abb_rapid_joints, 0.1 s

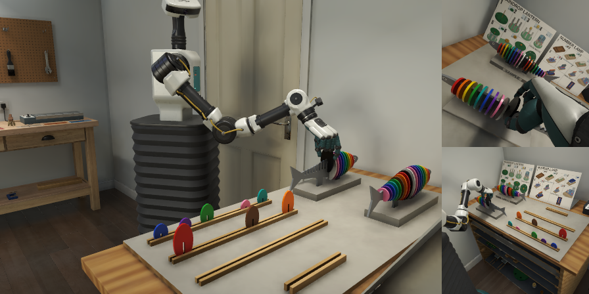R joints 38 -6 79 -22 -82 38, 630 -225 142, 10 12 -99, 81 -59 1, 31, tips 15 15 125, 15 77 125, 6 45 63, -10 43 56, -22 41 51. Torso joints 414. Base. Camera 565 -1468 439, -25 94 -22, 97 25 -1
MoveAbsJ [38.5,-6.1,78.9,-21.5,-81.5,37.8], vmax, fine, tool0;
g_MoveTo 30.6;
Set_thumb [15.1,15.3,124.6];
Set_index [14.8,77.2,125.1];
Set_middle [6.4,44.5,63.1];
Set_ring [-9.8,43.3,55.7];
Set_little [-21.7,41.4,51.2];
Set_torso [414.1];
Set_base [0.0,0.0,0.0];

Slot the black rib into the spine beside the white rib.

MoveAbsJ [38.0,-6.1,78.6,-21.6,-80.7,38.0], vmax, fine, tool0;
g_MoveTo 15.1;
Set_thumb [15.9,27.9,122.4];
Set_index [15.9,65.6,123.4];
Set_middle [6.5,44.6,63.1];
Set_ring [-10.0,43.5,55.4];
Set_little [-21.0,40.6,51.9];
Set_base [0.0,0.1,0.0];
